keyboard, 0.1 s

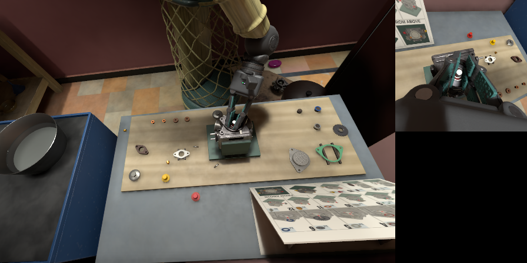R 62 503 304, -33 70 -64, -89 0 46, 15. Camera 670, -9 87 48, 99 10 0

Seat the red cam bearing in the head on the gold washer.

> r9
